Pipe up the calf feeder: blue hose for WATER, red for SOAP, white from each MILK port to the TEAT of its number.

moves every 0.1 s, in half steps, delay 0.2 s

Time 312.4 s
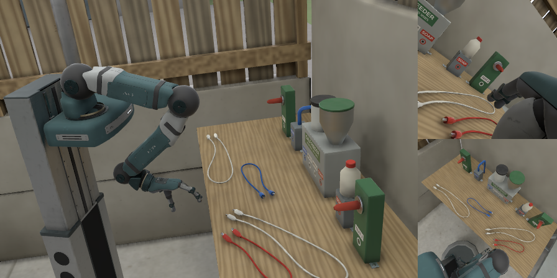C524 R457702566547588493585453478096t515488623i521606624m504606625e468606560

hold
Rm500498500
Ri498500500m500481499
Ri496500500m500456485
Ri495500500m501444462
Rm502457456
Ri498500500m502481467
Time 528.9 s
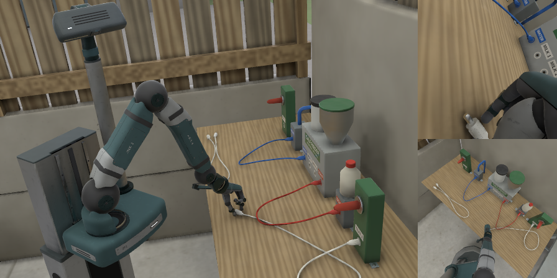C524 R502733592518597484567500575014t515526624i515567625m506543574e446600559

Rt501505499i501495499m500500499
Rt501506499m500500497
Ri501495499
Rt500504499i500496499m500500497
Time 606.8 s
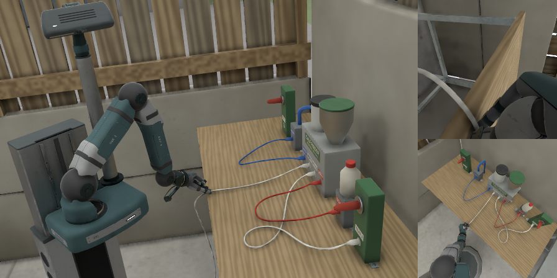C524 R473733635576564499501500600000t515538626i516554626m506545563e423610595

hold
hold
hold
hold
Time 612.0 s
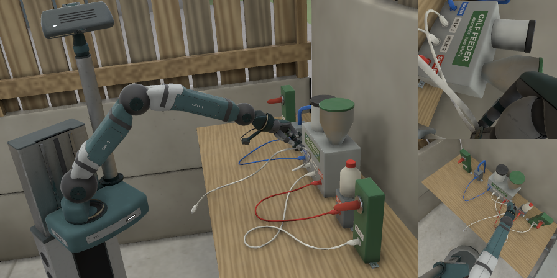C524 R561670582564564459554500584000t515538626i516554626m506545563e433603561

R504578449499508498500
R503582452500508500500
R500584455500508500500
R498586463
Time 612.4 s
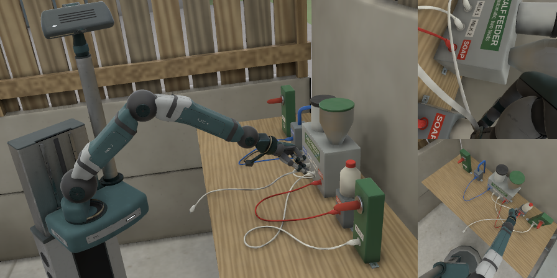C524 R562687571562564455559500581000t515538626i516554626m506545563e438608559

R493588472500504500500
R492582484
R492574493
R493562495
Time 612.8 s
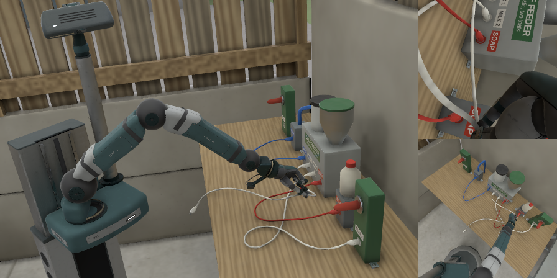C524 R561706566560565453561500579000t515538626i516554626m506545563e445615558

R494548496t503533485i506468484
R496526500t502521491i504480491m500499503
R497508499t500499497i500503498m500498507
Rt500483499i499521500m500499507
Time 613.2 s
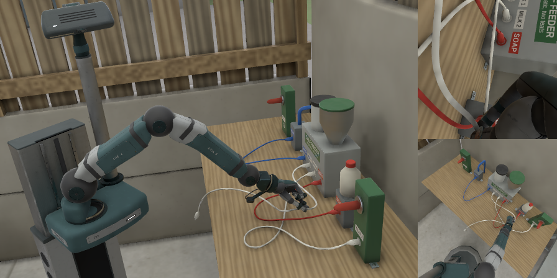C524 R560717565560564453561500579000t515537625i516554626m506544564e448620558

Rt500480499i499522499
Rt500479500i499523499m500500502
Rt500491500i500508499m500500502
Rt500498500i500502500m500500504
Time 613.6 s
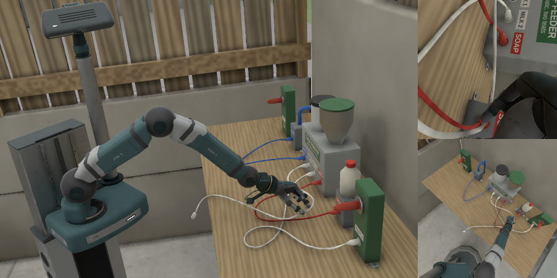C524 R560717565560564453562500579024t515520624i515575625m506544570e448620558

R500498500t500502500
R501496502504504504500i499498500
R499492503512508510500i500499500
R498488501516512514500i500499500
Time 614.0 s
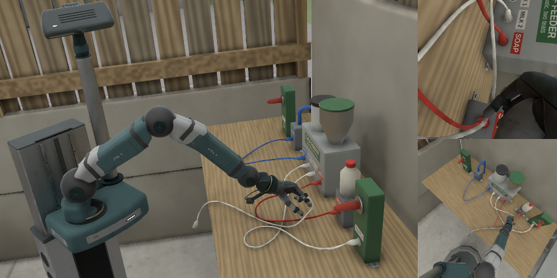C524 R560716565559566453562500578027t515518624i515576625m506544574e448620558

R499486503520516519500
R497484504521518521500
R497482504521520521500
R497480504521522521500
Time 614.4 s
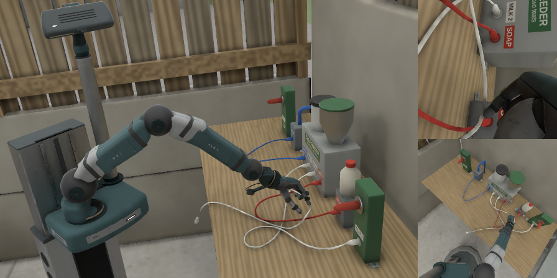C524 R559714566542581458572498569026t515518624i515575625m506544574e447618557

R494476505521522521500
R486464507520522519500
R479452508521522516500
R475444508518522514500
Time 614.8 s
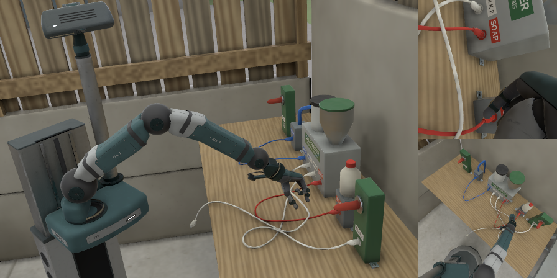C524 R557709567526590466581499558026t515518624i515575625m506544574e445616557

R472444507516518510500
R474450506513516509500
R480460505510512506500
R488478504504506504500
